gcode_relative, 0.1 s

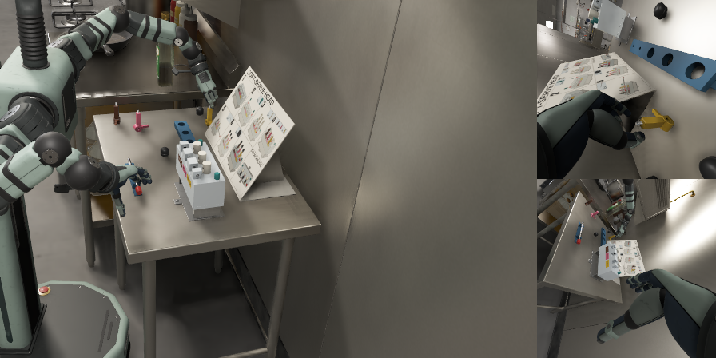R 344 -381 1133, 33 16 -93, 31 91 27, 81, tips 13 -10 103, 18 89 104, 3 90 105, -11 90 102. L 517 475 944, 32 11 -94, -33 94 0, 21, tips 13 -16 105, 13 -62 106, 5 -37 62, -8 -33 55. Base. Camera 501 -1496 1954, 11 82 -56, 99 -6 10

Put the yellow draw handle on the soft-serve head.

T2 G91 G1 X-0.2 Y0.0 Z-7.6 A0.0 B0.0 C0.0 S13.9
T2 M100 (thumb) 0.0 -1.7 0.0
T2 M100 (index) 0.0 2.7 0.0
